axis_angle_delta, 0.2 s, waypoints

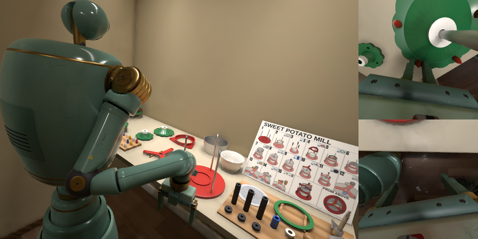R 60 -450 0, 0 0 -100, 0 -100 0, 110. L 462 311 68, 0 0 -100, -93 -36 0, 21. Base. Camera -387 -610 508, 87 37 -32, 42 -90 11

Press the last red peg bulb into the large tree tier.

left position: 0.0 0.0 1.1; rotation: 0.36 -0.53 -0.76 0.1
base: 0.0 0.0 0.0
